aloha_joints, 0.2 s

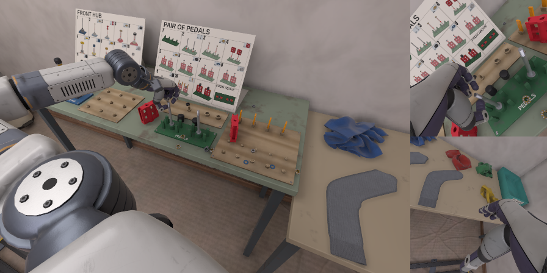R joints 63 101 -42 120 -90 72 -156, 425 -440 254, 0 0 -100, 100 0 0, 96, tips 15 -12 123, 21 106 124, 4 106 125, -13 107 122, -28 104 102. L joints 94 112 -99 113 78 -46 14, 398 563 100, 7 0 -100, -99 -16 -7, 10, tips 17 -29 106, 18 -65 108, 7 -43 74, -10 -40 66, -22 -39 59. Torso joints 677. Base. Head 47 46. Camera 105 59 534, 47 51 -72, 74 -68 0
[1.643, 1.962, -1.727, 1.975, 1.358, -0.796, 0.243, 0.11, 0.017, -0.029, 0.106, 0.018, -0.065, 0.108, 0.007, -0.043, 0.074, -0.010, -0.040, 0.066, -0.022, -0.039, 0.059, 1.100, 1.756, -0.735, 2.100, -1.562, 1.252, -2.719, 1.00, 0.015, -0.012, 0.123, 0.021, 0.106, 0.124, 0.004, 0.106, 0.125, -0.013, 0.107, 0.122, -0.028, 0.104, 0.102, 0.677, 0.000, 0.000, 0.000, 0.828, 0.800]

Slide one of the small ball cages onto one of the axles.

[1.645, 1.962, -1.705, 1.979, 1.369, -0.820, 0.235, 0.11, 0.017, -0.028, 0.106, 0.017, -0.065, 0.108, 0.007, -0.043, 0.074, -0.010, -0.040, 0.065, -0.021, -0.039, 0.059, 1.100, 1.756, -0.735, 2.100, -1.562, 1.251, -2.719, 1.00, 0.015, -0.012, 0.123, 0.021, 0.106, 0.124, 0.004, 0.106, 0.125, -0.013, 0.107, 0.122, -0.028, 0.104, 0.102, 0.677, 0.000, 0.000, 0.000, 0.827, 0.800]
